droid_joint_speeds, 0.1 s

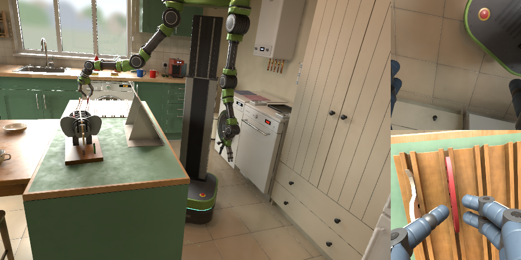R joints 81 31 55 1 -52 156, 144 -837 956, -25 3 -97, -45 88 14, 15, tips 0 -17 145, 12 16 146, -12 15 147. L joints 35 -9 40 0 -66 0, 145 266 628, 8 6 -100, -82 -56 -10, 126, tips 0 75 145, 12 -74 147, -12 -74 147. Torso joints 803. Base. Camera 1843 263 1427, -93 -13 -34, -17 98 9

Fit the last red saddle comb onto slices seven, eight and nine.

[0.01, 0.07, -0.30, 0.01, 0.24, -0.03, 0.88, 0.000, 0.000, 0.000, 0.000, 0.000, 0.000, 0.000, 0.000, 0.000, 0.00, 0.00, 0.00, 0.00, 0.00, 0.00, 0.00, 0.000, 0.000, 0.000, 0.000, 0.000, 0.000, 0.000, 0.000, 0.000, 0.000, 0.000, 0.000, 0.00]
